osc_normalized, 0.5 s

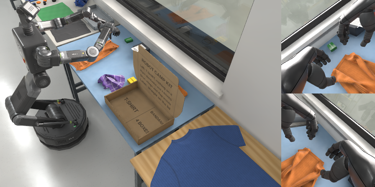R 674 -2 152, -4 23 -97, 87 49 8, 43, tips 15 18 124, 21 76 125, 4 76 125, -12 76 122, -28 78 109. L 656 119 149, 3 -21 -98, -97 24 -8, 44, tips 15 -17 124, 21 -76 125, 4 -76 126, -13 -76 122, -28 -78 109. Base. Camera -168 -1655 1385, 39 56 -74, 82 -57 1

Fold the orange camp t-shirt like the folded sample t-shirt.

[0.010, -0.002, -0.342, 0.000, 0.000, 0.000, 0.10, 0.000, 0.000, 0.000, 0.000, 0.000, 0.000, 0.000, 0.000, 0.000, 0.000, 0.000, 0.000, 0.000, 0.000, 0.000, 0.005, -0.001, -0.337, 0.005, 0.009, 0.001, 0.08, 0.000, 0.000, 0.000, 0.000, 0.000, 0.000, 0.000, 0.000, 0.000, 0.000, 0.000, 0.000, 0.000, 0.000, 0.000, 0.000, 0.000, 0.000]
